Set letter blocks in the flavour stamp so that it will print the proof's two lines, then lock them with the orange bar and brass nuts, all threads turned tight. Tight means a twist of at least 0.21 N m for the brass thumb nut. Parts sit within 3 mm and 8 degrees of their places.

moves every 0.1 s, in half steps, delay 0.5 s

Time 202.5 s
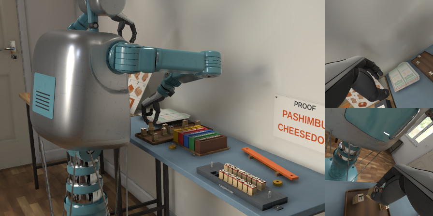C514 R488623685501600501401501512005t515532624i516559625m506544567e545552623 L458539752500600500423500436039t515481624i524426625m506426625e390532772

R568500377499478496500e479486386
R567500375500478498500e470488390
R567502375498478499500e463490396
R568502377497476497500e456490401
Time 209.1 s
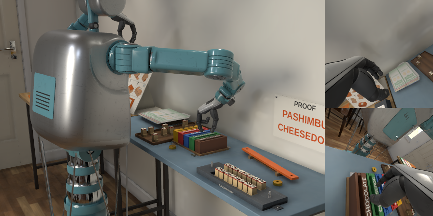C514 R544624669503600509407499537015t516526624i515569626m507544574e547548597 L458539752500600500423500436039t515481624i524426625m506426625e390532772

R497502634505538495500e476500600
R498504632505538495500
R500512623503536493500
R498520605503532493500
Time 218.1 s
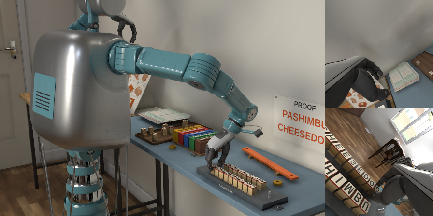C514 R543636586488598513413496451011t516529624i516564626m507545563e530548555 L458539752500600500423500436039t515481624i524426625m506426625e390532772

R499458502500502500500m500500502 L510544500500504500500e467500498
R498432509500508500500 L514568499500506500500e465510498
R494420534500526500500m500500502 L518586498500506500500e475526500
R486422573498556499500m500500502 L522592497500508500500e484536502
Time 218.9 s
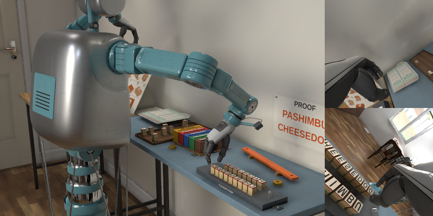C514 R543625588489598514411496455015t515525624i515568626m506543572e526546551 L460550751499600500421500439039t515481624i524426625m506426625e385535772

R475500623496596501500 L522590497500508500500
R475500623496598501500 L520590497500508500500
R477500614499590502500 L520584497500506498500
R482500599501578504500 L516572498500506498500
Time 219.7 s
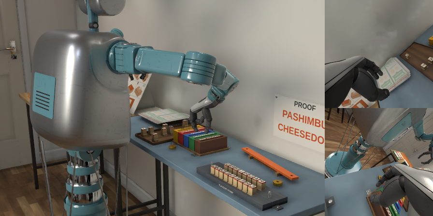C514 R534615633506600507429500570015t515525624i515568626m506543574e528545553 L469588750499600500415499448039t515481624i524426625m506426625e384551771

R486500571500556502500e535522562 L510550500500504500500
R483500578501562504500e536540576 L510540498
R485500586501568504500e539548596 L508532498500504498500
R486500596503574503500 L504524499
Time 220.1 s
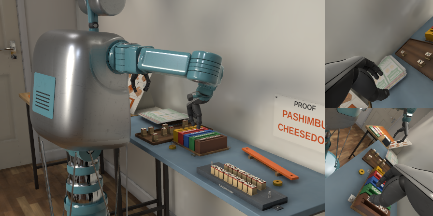C514 R530615653506600502474500597015t515525624i515568626m506543574e535544562 L472603750499600500413499451039t515481624i524426625m506426625e385557771

R484500606503584503500 L502512501
R481498605503584503500
R484498580503564503500
R491500547502540501500
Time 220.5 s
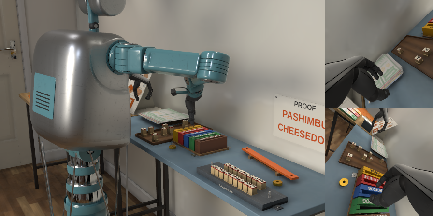C514 R527615669504600499517501599015t515525624i515568626m506543574e543551577 L474612749500600500412499453039t515481624i524426625m506426625e386561770

R496502519
hold
hold
R500500500500500500500
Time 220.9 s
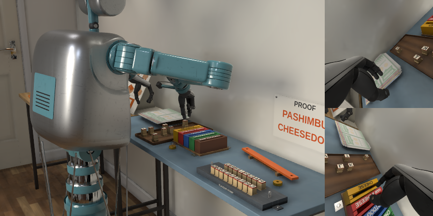C514 R523614689500600499565500576015t515525624i515568626m506543574e546561608 L475613750500600500411500454039t515481624i524426625m506426625e386561770

hold
Rt500498501i500504501m500500503
Rt499488502i500515502m499500516
Rt500474501i503525501m498517538
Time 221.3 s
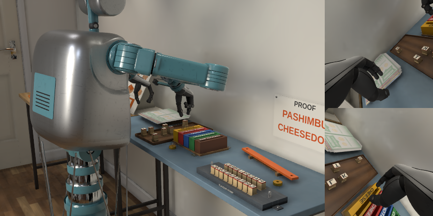C514 R523615692500600500571500571015t515525624i515568626m506543574e545562612 L475613750500600500411500454039t515481624i524426625m506426625e386561770

Rt500468498i506530498m497546546
Rt501473496i505522497m499555533
Rt500485497i506514497m502545514
Rm503526502
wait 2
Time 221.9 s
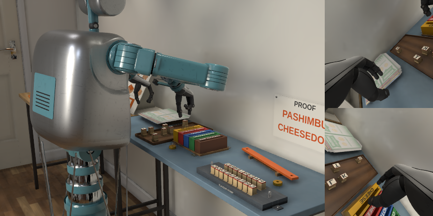C514 R523615692500600500571500571044t515509627i517587627m505549602e545562612 L475613750500600500411500454039t515481624i524426625m506426625e386561770

B499498500
B498493499
B497485497
B496476495
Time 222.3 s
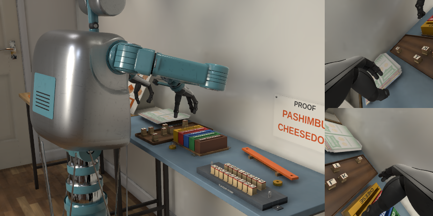C514 R523615692500600500571500571096t515488623i524606624m506605626e545562612 L475613750500600500411500454039t515481624i524426625m506426625e386561770

B495468494
B494462493
B492455491
B491449490
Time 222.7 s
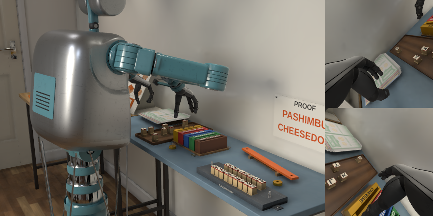C514 R523614690500600500571500570096t515488623i524606624m507606626e546562609 L476613748500600499411500454039t515481624i524426625m506426625e388561767

B490444489
B489440489
B488436488
B487433487
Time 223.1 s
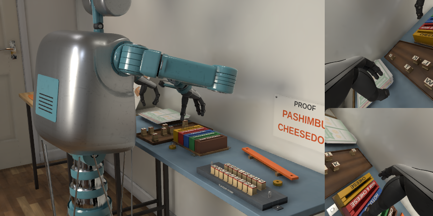C514 R532615675500600500572500569096t515488623i524606624m507606626e554562592 L485613734500600499410500456039t515481624i524426625m506426625e399561754

B487432487
B487431487
B488431487
B488432487
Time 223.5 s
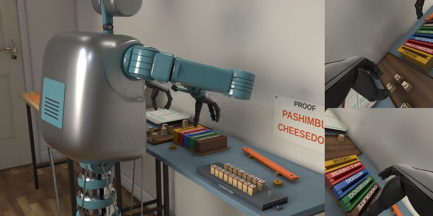C514 R547615645500600500575500566096t515488623i524606624m507606626e565562564 L503613706500600499409500459039t515481624i524426625m506426625e416561731

B488434487
B488436488
B489440489
B490445490
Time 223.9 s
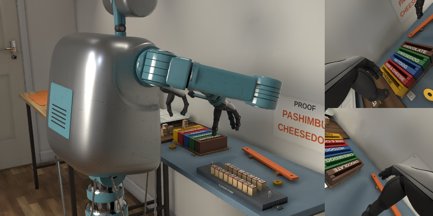C514 R561615617500600500577500564096t515488623i524606624m507606626e577562531 L518613679500600500407500462039t515481624i524426625m506426625e434561704

B491451490
B492457491
B493463493
B495470495
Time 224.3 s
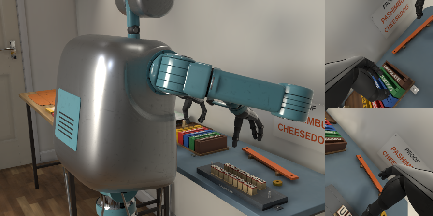C514 R575615582500600500580500560096t515488623i524606624m507606626e587562500 L536613646500600500406500466039t515481624i524426625m506426625e451561678

B496477496
B498485497
hold
hold
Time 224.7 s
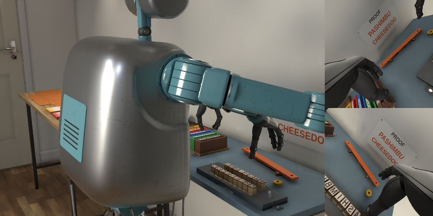C514 R583615563500600500581500558096t515488623i524606624m507606626e592562479 L545613627500600500405500469039t515481624i524426625m506426625e461561660

R499500502 L499502502500500500500
hold
hold
hold
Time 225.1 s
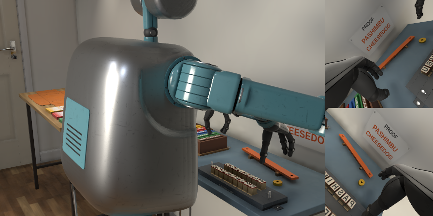C514 R586615553500600500582500557096t515488623i524606624m507606626e595562471 L549613618500600500405500470039t515481624i524426625m506426625e465561654

hold
R503502503t500504501i500491501m500496499 L515504513
R508502506500502500500t500509501i500486501m500490499 L534508529
R513504513500506500500t500513501i500485501m500489500 L561516551500498498500
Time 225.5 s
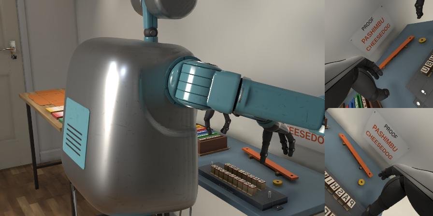C514 R586615553500600500582500557096t515488623i524606624m507606626e595562471 L549613619500600500405500470039t515481624i524426625m506426625e465561654

R517506519500508500500t500513500i500488500m500487500 L580522568
R522508522500508500500t500512500i500488500m500487500 L590524577501496498500
R522508522501508498500t500512500i500488500m500488500 L592526579e557508489
R522508522501508498500t500514500i500489500m500488500 L587528574501498496500e560504486
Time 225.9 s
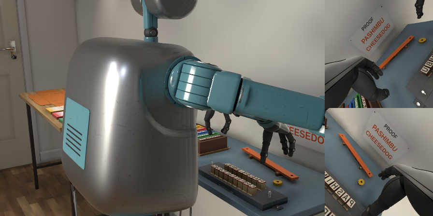C514 R587615554500600500582500557093t515492624i524597625m507602625e595562472 L552614621500600500405500470039t515481624i524426625m506426625e467562654

R522508522500508500500t500512500i500495500m500488500 L577534566501498496500
R520508522500508500500t500503500i500496500m500495500 L549550542
R520510522501508498500t500502500m500495500 L521566518
R520508522501508498500t500499500i500499500m500499500 L505558505
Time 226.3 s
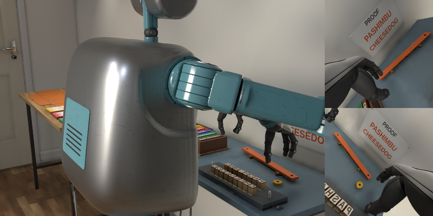C514 R590616558500600500585500553065t515506624i524583625m506588625e594563476 L567618634500600500405500468039t515481624i524426625m506426625e477564652

R520508522502508500500t501507499i500497499m500496499 L500540502
R522508522500508500500t501500500i500499500m500500501 L500520500
R522508522500508498500t500507499i500497499m500497499 L498508499502500500500
R522506522501508498500t500499500i500501500m500501500e498498525 L500500500
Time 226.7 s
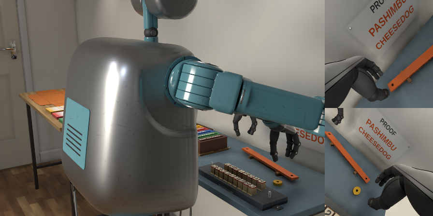C514 R595618562501600500588500548044t515517624i524575625m506577625e594565480 L580627646502600500406502467039t515481624i524426625m506426625e485568648

R520506522502508500500 L500500500
R522506522502508500500i500502501m500501501
R520510522500508498500
R519516518500508498500
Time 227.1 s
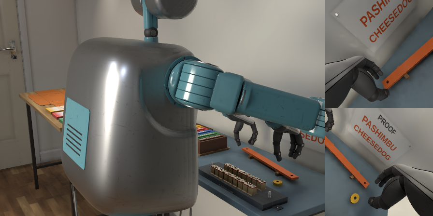C514 R599620567501600500591499542039t516520624i524573625m506574625e593566485 L581635646502600500406502467039t515481624i524426625m506426625e486570647

R514526515500506500500
R508546508
R503558503
R500552500
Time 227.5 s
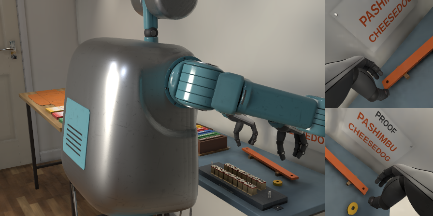C514 R603621572502600501593498537040t515519624i524574625m506575625e592566490 L581635646502600501406503467039t515481624i524426625m506426625e486570647

R500534500e495510503
R500516500
hold
hold
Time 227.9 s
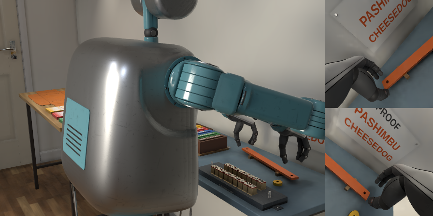C514 R606628574502600500594498534040t515519624i524574626m506574626e590570493 L581635646502600501406503467039t515481624i524426625m506426625e486570647

R503502503 L504502499
R505508505 L508506498
R505520505 L507520496
R503530503 L505532497
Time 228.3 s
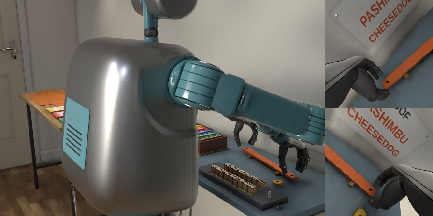C514 R606634574502600501594498534040t515519624i524574626m506574626e589572494 L581635646502600501406503467039t515481624i524426625m506426625e486570647

R500530502 L502530500
R500522502 L500522502
R500510502 L500510500
R500504500
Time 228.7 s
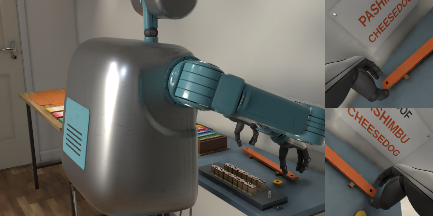C514 R607637575502600500594498534040t515519624i524574626m506574626e589573494 L582637645502600501406503467039t515481624i524426625m506426625e487571646

hold
Rt500502501i500497500m500497500 Lt500497500i500503500m500503500
Rt500505501i500494500m500494500 Lt500495500i500505500m500505500
Rt500505500 Li500505500
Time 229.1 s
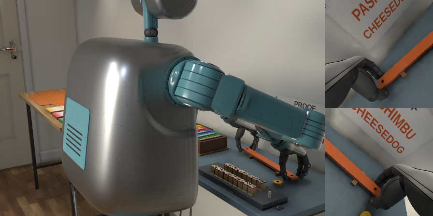C514 R607641575502600501594498534040t515519624i524574626m506574626e587575495 L582641646502600501406503467039t515481624i524426625m506426625e488574645

Rt500506500i500494500m500494500 Lt500496500i500505500m501505500
Rt500506500i500494500m500494500 Lt500497500i500505500m501505500
Ri500494500m500494500 Lt500497500i500505500m500505500
Rt500501499i500498499m500499499 Lt500496500i500506500m500505500
Rt501513496i499494498m500494497 Lt500495499i500503499m500503499
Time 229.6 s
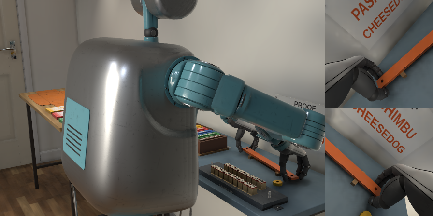C514 R607641575502600501594498534034t516522625i524570626m506570626e587575495 L582641646502600501406503467033t515477624i524429626m506429625e488574645

Rt502526491i498489496m499489495 Lt501482495i499508497m499507496
Rt503533488i498485495m499485494 Lt503471489i498513495m499512494
Rt503531488i498484495 Lt503469488i498515495m499514494
Rt503531488m499484493 Lt503469488i497516495m499515494
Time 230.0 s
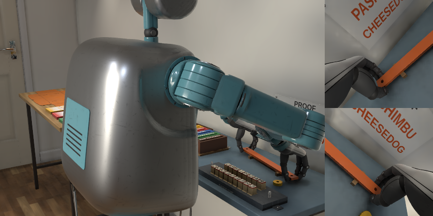C514 R607641575502600501594498534026t516525625i524565626m506566626e587575495 L582641646503600501406503467025t515475625i524435626m507435626e488574645

hold
hold
hold
hold
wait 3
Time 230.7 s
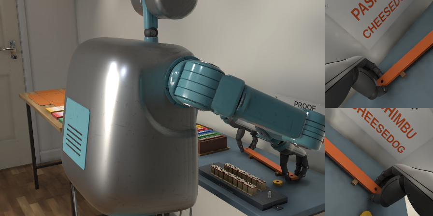C514 R607641575502600501594498534022t516528624i524565625m506565625e587575495 L582641645503600501406503467022t515472624i523435625m505435625e488574645

hold
R500490500 L500490502
R500478500 L500478502
R500460500 L500460500
R500450498e513474495 L498450500
R500452498e513472495 L498452500
R499464494 L495462495500498500500
R488480482500498500500 L481478482500496500500
R475492465500496500500 L465492463500494500500e474496510
R460498444500494500500 L442500438500494500500e463502511
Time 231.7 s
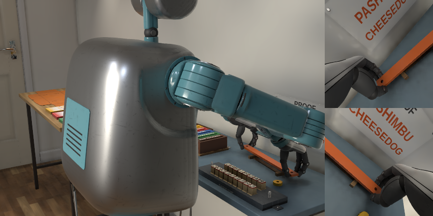C514 R607636575502600501594498534022t516528624i524565625m506565625e589572494 L582635646503600501406503467022t515472624i523435625m505435625e487571646

R450500427500492500500 L428500420500492500500e457508508
R442500419500490500500 L417502411500490500500e458514504
R441500415498490500500 L415500407498488500500
R442500417498490500500 L414502405499488502500
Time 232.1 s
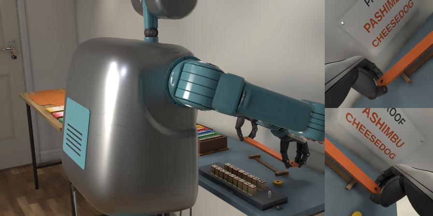C514 R605629573502600501594497535022t516528624i524565625m506565625e591570490 L580629643503600501406503465022t515472624i523435625m505435625e484569648

R442502419498490500500e496500431 L415502407500488502500
R445502423500490500500e495496435 L419500410500490502500
R449502430500492500500 L428500420500492500500t502470488
R463504449498494500500 L447506442499494502500
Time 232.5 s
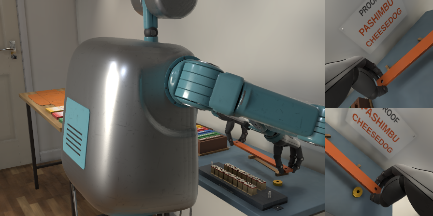C514 R595629558503600502591497541022t516528624i524565625m506565625e592570475 L565629626503600501409504460022t515472624i523435625m505435625e475571649

R479508470498496500500i498483494 L467510465499496502500e506516490
R493512487 L486514485e505508495
R499514496 L497514497e501506496
R500510500 L500510500e499504496
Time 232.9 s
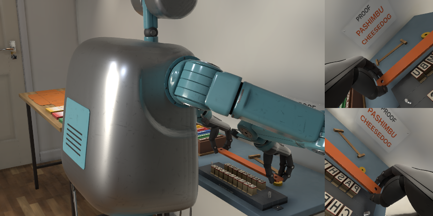C514 R583629542503600502588496547022t516528624i524565625m506565625e591570462 L548629607503600502412504453022t515472624i523435625m505435625e472578647

R500504500 Le500500498
hold
hold
hold
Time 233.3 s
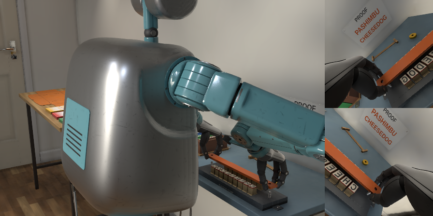C514 R578631536503600501587497549022t516528624i525565625m506565625e590571459 L542631601503600501413503451022t514472624i523435625m505435625e472581645

R502500500497500505500 L500502500497498505500
R504502501492498516500 L500502500493498514500
R506504501489498521500 L502502501489498521500
R504504501488500519500 L502502501489500521500
R504504501491500514500 L502504501491500514500
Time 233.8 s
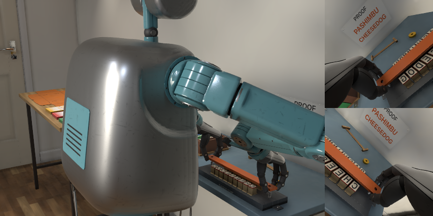C514 R578632536503600501587497549022t516528624i525565625m506565625e589571459 L542632601502600501413503451022t514472624i523435625m505435625e472581645

R505504503 L503506503
R502504501503500495500 L503506503503500495500
R498504499510500483500 L498504500511500485500
R495504495513500478500 L493502497513500478500
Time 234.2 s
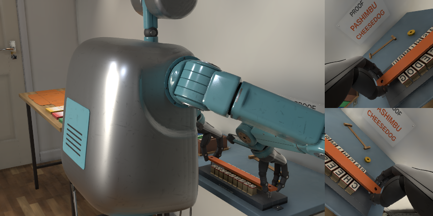C514 R579633536492600495586509550022t516528624i525565625m506565625e591569459 L542632600492600495414491450022t514472624i523435625m505435625e475579645

R495502495512500481500e493512496 L493502497510500481500
R497504497507500486500 L496504499507500486500
R500506500 L498508500e496500501
R500510500 L500510500
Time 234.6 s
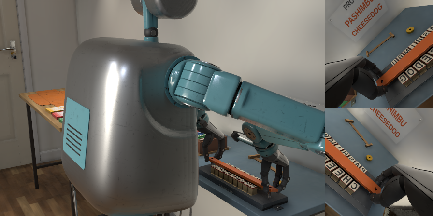C514 R579633536490599494586511550022t516528624i525565625m506565625e590570459 L542633601491599494414489450022t514472624i523435625m505435625e475580645

R500512500 L500512500
R500512498 L500512500
R500512498 L500512500
R500508500 L500508500
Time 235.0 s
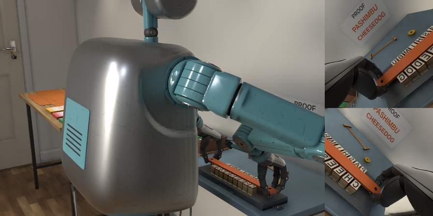C514 R579634536502600501586497550022t516528624i525565625m506565625e589572458 L542634600503600501413503450022t514472624i523435625m505435625e472582644

hold
hold
R500502500 L500502500
R500504500t502524492i497487496m500489496 L500504500t502477493i499513496m500512496
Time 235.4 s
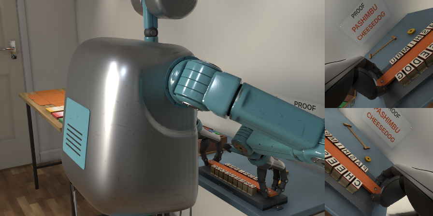C514 R579637536503600501587497550022t516528624i525565625m506565625e588573458 L542637600503600501413503450022t514472624i523435625m505435625e472583644

Rt500508498i499495499m500496499 Lt501492498i500504499m500504499
Rt500499500i500501500m500501500 Lt500501500i500499500m500499500
Rt500499500i501501500 Lt500501500
R500506498t500498500i500502500m500501500 L498504500t500502500i499498500m500499500
Rt500497500i500502500m500502500 Lt500503500i500498500m500498500
Rt500494500i500505499m500505499 Lt500506500i500495500m500495500
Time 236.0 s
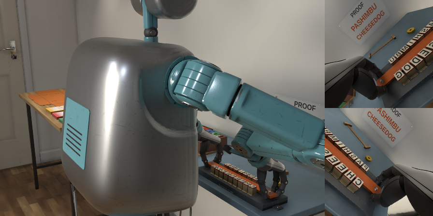C514 R579637536503600501587497550022t516528624i524565625m506565625e588574458 L542638600503600501413503450022t514472624i523435626m506435625e472583644

Rt500489500i500508499m500510499 Lt500511500i501492499m500490499
Rt499488501m500507500 Lt500512501i501493500m501493500
Rt499488501i499504500 Lt501511501
Rt499490501 Lt501508501
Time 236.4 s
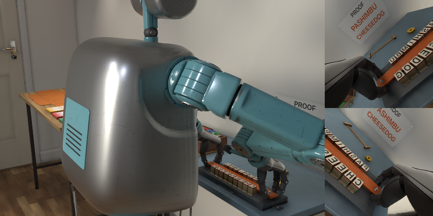C514 R579638536502600501587497550026t516526624i525568626m506567626e588574458 L542638600503600501413503450026t515474624i523433626m506433626e472583644

Rt499491501 Lt501507501
R498502499 L498502499
R498490499 L498490499t500504501
R500472500 L500472498t500502500
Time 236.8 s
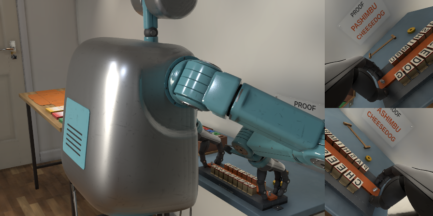C514 R579638536503600502587497550040t516521624i525575625m506576625e588574458 L542638601503600501413503450041t515481624i524425625m506424625e472583644

R501448504500496500500t500502500 L500444500t500497500
R505438511500488500500t500506500e516460498 L497428505500504500500t500495500
R519456537498456500500 L486442530500518502500
R534480566499422502500 L472468558500534502500t500497500
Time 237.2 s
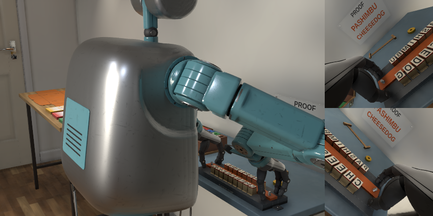C514 R579637536502600501587498550048t515512625i524576625m506576625e588573458 L541637601502600501413503450048t516487625i524424626m507424626e472583644

R542496585499400502500e519442512 L456488584499548502500
R544500590499394502500e527428543 L449498598499556502500
R538498575500412502500e524428558 L457500588498550500500
R532496558502436501500 L467500567498538499500
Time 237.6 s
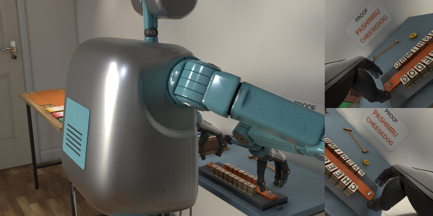C514 R579627537502600501583497556046t515515625i524576625m506576625e591566458 L541626601503600501412503452045t516485625i524424626m507424626e470576648

R525500544502450500500 L473498552500530500500
R522502542500452500500 L475500549500528500500
R519506539500456500500 L475500553500530500500
R515516527502468500500 L471502560500534502500
